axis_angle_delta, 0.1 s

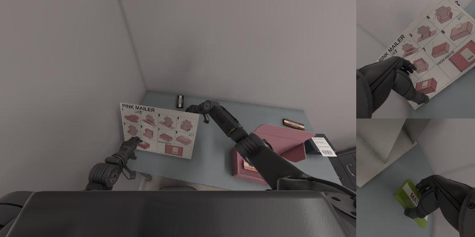R 604 -99 62, 29 -8 -95, 25 97 -1, 49, tips 13 8 105, 17 70 105, 3 70 105, -11 68 102, -23 66 92. L 326 200 162, 27 -6 -96, -94 20 -28, 70, tips 12 2 104, 17 -80 106, 3 -81 106, -11 -81 102, -23 -79 90. Base. Head 0 56. Camera 124 1 736, 56 0 -83, 0 -100 0

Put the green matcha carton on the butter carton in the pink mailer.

right position: -4.5 -1.8 4.2; rotation: 0.08 0.01 -1.00 6.5; gripper: 3.4; thumb: 0.0 2.3 -0.4; index: 0.0 -1.3 -0.2; middle: 0.0 -0.9 -0.2; ring: 0.0 -0.2 0.0; little: 0.0 0.0 0.0
left position: 0.0 0.0 0.0; rotation: 0.52 -0.83 0.18 0.1; gripper: 7.0; thumb: 0.0 0.0 0.0; middle: 0.0 -0.1 0.0; ring: 0.0 0.0 0.0; little: 0.0 -0.2 -0.1
base: 0.0 0.0 0.0
